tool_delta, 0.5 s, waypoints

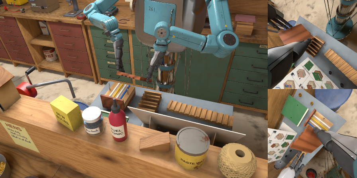R -46 580 907, 78 36 -52, -39 92 5, 29, tips 55 104 74, 27 143 97, 5 153 102. L 118 608 814, 46 79 -41, 73 -60 -32, 29, tips 55 -104 74, 27 -143 97, 4 -153 103. Base. Camera 835, -4 64 77, 100 6 0

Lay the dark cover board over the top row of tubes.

R503511468502490541485t500500500i500496504m499495506 L510465475506503513505i500500500m500490485 B500500500
